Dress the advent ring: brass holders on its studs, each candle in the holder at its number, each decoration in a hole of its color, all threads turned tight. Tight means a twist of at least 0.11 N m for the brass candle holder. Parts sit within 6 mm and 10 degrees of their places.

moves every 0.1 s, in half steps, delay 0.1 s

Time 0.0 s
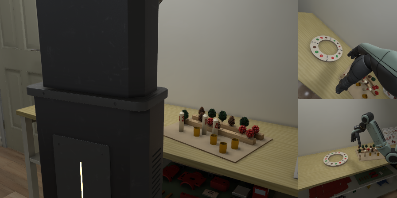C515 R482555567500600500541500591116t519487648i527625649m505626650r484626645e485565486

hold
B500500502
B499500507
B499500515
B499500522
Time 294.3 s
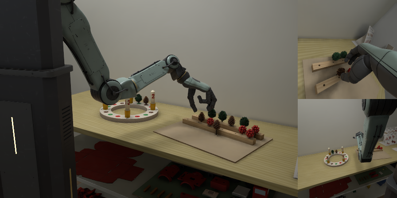C515 R563602585515599499599485493044t519525649i531587650m508588650r487548579e459569531

R500522500
R498532500
R498534500
R500532500
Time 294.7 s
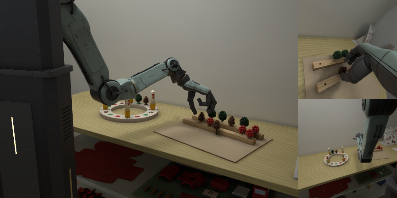C515 R563607585515599499599485493044t519525649i531587650m508588650r487548579e458569530

R500524500t500502500i500499500m500499500
R500516500t500506500i500496500m500496500
R500510500i500495500m500495500
Rt500505500i500495500m500495500
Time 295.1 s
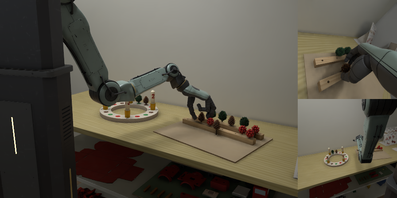C515 R563612585515599499599485493038t519528649i531585650m508585650r487548579e457570530

R500502500t500505500i500495500m500495500
Rt500504500i500495500m500495500
Rt500504500i500495500m500495500
Rt500502500i499500500m500499500
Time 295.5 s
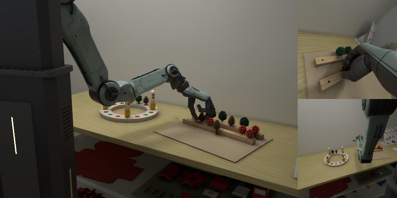C515 R563612585515599499599485493028t519532649i531579650m508580650r487548579e457570530

R500502500t501506498i499499499m500499499r500500499
Rt501510497i499497499m500498498r500500496
Rt501511497i500495499m499496498
Rm499495499r500500496
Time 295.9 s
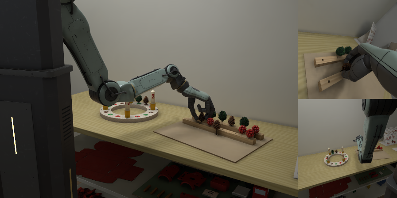C515 R563613585515599499599485493027t520534648i531580650m508580649r487548577e457570530

Rt500509498r500500497
R500498500r500500497
R500486500r500501497
R500470500
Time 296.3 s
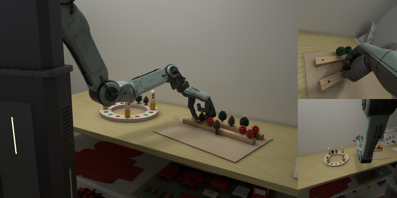C515 R563612585515599499599485493026t519534648i531579650m508579650r487548573e458570530

R498448502r500501497
R491432503
R474426510500498500500r500501497
R453430516500496500500
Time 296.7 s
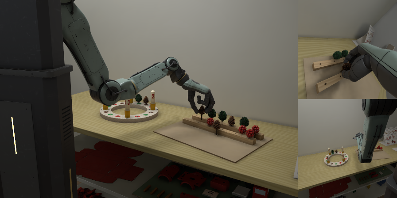C515 R562600586516599499598484493026t519534648i531579650m508579650r487550569e458569531

R431442525498494502500
R416456530498492502500r500501499
R405472534500490502500
R400482536500490502500
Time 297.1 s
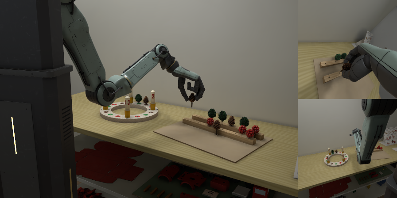C515 R546588591516599500599484498026t519534648i531579650m508579650r487551567e450572531

R400490536500488502500
R400496536500488502500
R399498535500488502500
R399498535500486502500
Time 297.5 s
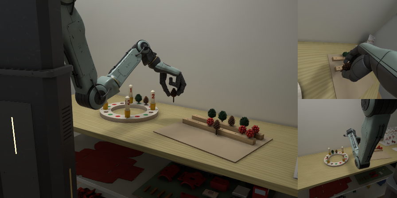C515 R524586598516599501598484507026t519534648i531579650m508579650r487551567e441574528

R399498535500484502500
R399498535500484502500
R399498535500484502500
R400500536500484502500
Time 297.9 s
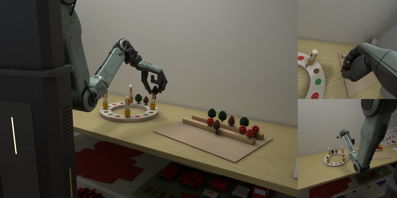C515 R502585606516599503597484518026t519534648i531579650m508579650r487551567e434576525

R400498538500482502500
R398498537500482502500
R399500535500482502500
R400500536500482502500
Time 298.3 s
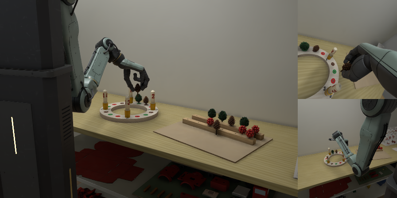C515 R480584613515599505594484530026t519534648i531579650m508579650r487551567e429576525

R400504536500482502500
R400508536500480502500
R403520534500482502500
R407534533502484502500
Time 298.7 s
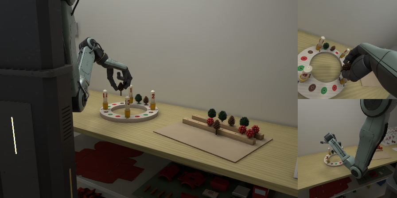C515 R459585621515599507589484543026t519534648i531579650m508579650r487551567e424576525

R427550526502486502500
R450562518500490502500
R472560509500494500500
R489548504
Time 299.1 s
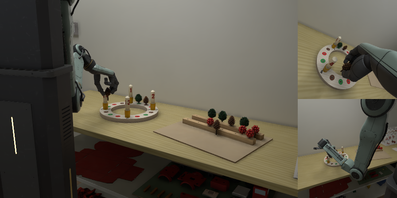C515 R444596626514599508585484550026t519534648i531579650m508579650r487551567e423577522

R498528502
R500510500
hold
hold
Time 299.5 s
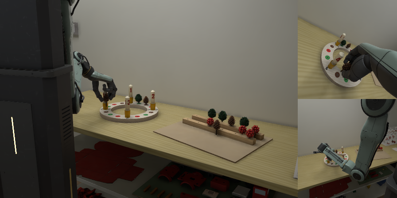C515 R444602626514599508585484551026t519534648i531579650m508579650r487551567e423577521

R498512498500500502500
R496524497
R496526497
R498522498
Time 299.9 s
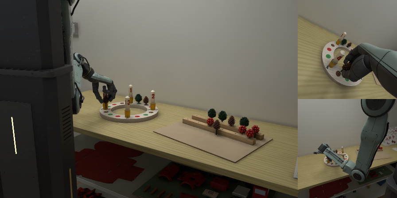C515 R443605626513599508585485551026t519534648i531579650m508579650r487551567e423577520

R500520500
R500518500t500508498i499495498m501495498
R500514500
R500510500
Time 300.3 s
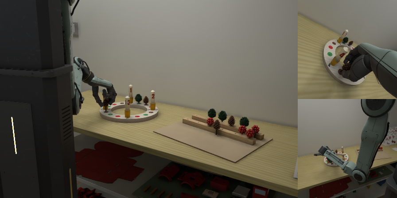C515 R443609625513599508585485551026t519534648i531579649m508579650r487551567e423577519

hold
R500502500
hold
hold
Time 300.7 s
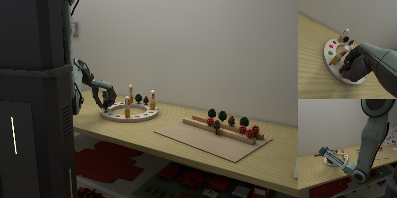C515 R443610625513599508585485551026t519533648i531578649m509579649r487551567e423577519

R500506500
R500512500
R500514500
R500510500t500507499i499497500m500497499
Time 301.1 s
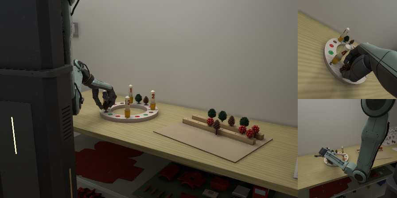C515 R443612625513599508585485551026t519533648i531578649m509579649r487551567e423578518

R500506500t500502500i500499500m500499500
Rt500499500i500500499m500501500
Ri500501500
R500500500i500501500m500501500
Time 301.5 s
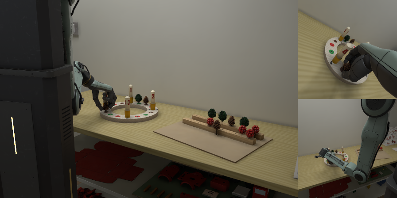C515 R443613625513599508585485551029t519532649i531579649m509580649r487551567e423578518

Rt500499500i500502500m500501500
Rt500497500i500503500m500503500
Rt500496500i500504500m500504500
Rr500499503
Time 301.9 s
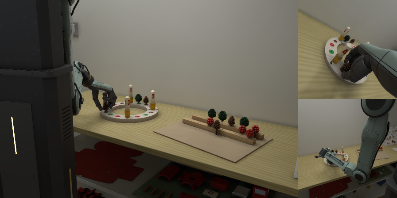C515 R443613625513599508585485551035t519529649i531582649m509583650r487551567e423578518

Rm500502500r500499506
Rt501499500r500499507
R500486500i500501501r500499507
R500466500m500501500r500499506
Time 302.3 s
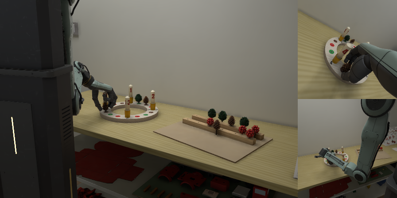C515 R443612625513599508585485551038t519527649i531584650m509585650r487550575e423578518

R505442497t500497500i500503500m500503500r500499504
R513426494r500499503
R533422485
R555426475500502500500
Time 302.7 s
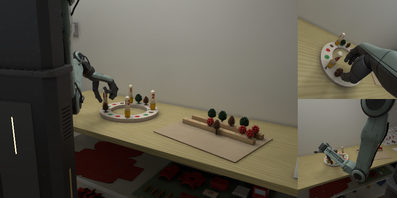C515 R446597624513599508585485551044t519525649i531587650m509587650r487548580e423577520

R575438468500504500500
R585454464498506500500
R590468459498506500500
R592478459500506500500
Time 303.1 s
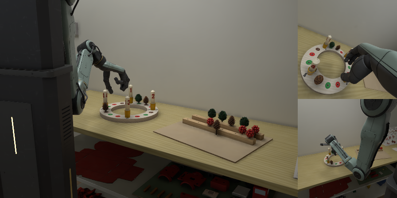C515 R464586616512599507587486548044t519525649i531587650m509588650r487548580e426577520

R597486458500506498500
R597492458500506498500
R597494458500506498500
R597494458500506498500
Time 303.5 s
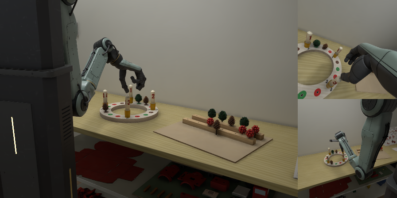C515 R486584607512599507588486544044t519525649i531587650m509588650r487548580e430578517

R597494458500506498500
R597494458498506498500
R597496458
R597496458500504498500
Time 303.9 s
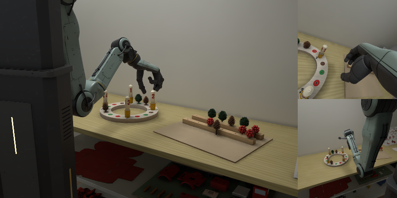C515 R510583597513599506590486541044t519525649i531587650m509588650r487548580e434577518

R597496458
R596494460500502498500
R597496458
R597494458
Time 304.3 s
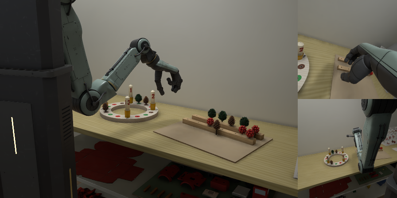C515 R529582589513599507590486540044t519525649i531587650m509588650r487548580e443576520

R597498458
R594502459
R594510459500498498500
R594516459
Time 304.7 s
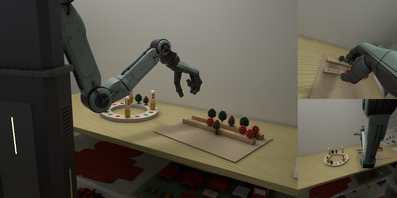C515 R550583580513599507590485541044t519525649i531587650m509588650r487548580e454573521

R590532461500498498500
R581548465500496498500
R562562472
R542570481
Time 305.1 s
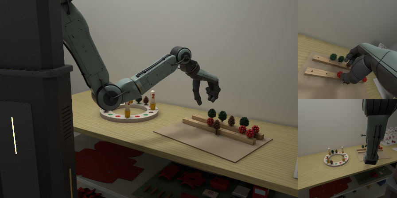C515 R568592572513599507589485543044t519525649i531587650m509588650r487548580e462570519

R522566492
R506554499498498498500
R498534502
R498512502500500498500
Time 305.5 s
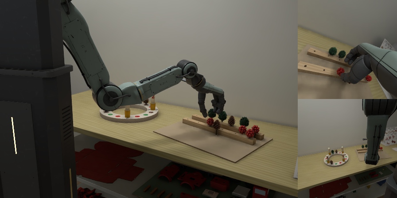C515 R571604571513599507589485544044t519525649i531587650m509588650r487548580e461571518

hold
hold
R500510502
R500522502
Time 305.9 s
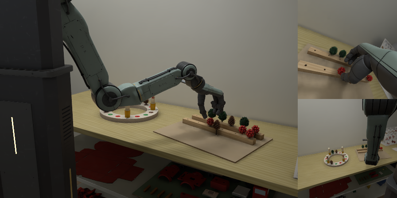C515 R571604571514599507589484544044t519525649i531587650m509588650r487548580e461571518

R500528502
R500528502
R500524500
R500520500t500502500i500499500m499499500
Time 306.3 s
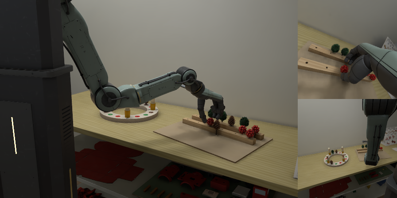C515 R571610571514599507589485544044t519525649i531587650m509588650r487548580e460571518

R500514500t500506500i500496500m499495500
R498508500
Rt500505500i500496500m500495500
Rt500504500i500496500m500495500
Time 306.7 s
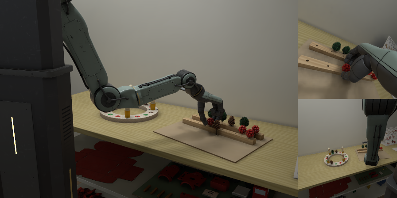C515 R571613571514599507589484544034t519531649i531583650m508583650r487548580e459572518

Rt500504500i500496500m500495500
Rt500504500i500496500m500495500
Rt500499500i500496500m500501500
R500502500i499496501
